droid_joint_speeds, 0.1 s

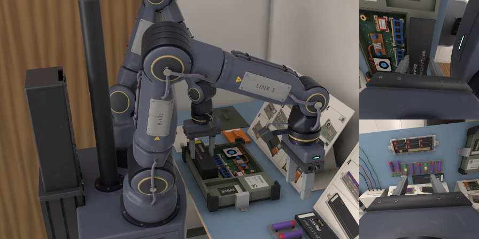R joints 8 4 -4 105 -21 68 -4, 375 -342 243, 0 0 -100, 0 100 0, 60. L joints -28 26 -5 136 -33 31 145, 283 109 85, 0 1 -100, -100 0 0, 52. Torso joints 537. Base. Camera -84 -1099 845, 21 87 -45, 97 -25 -3

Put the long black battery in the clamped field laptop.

[0.00, 0.00, 0.00, 0.00, 0.00, 0.00, 0.00, 0.45, 0.01, -0.01, 0.00, 0.02, 0.00, -0.04, 0.00, 0.62, 0.000, 0.000, 0.000, 0.00]
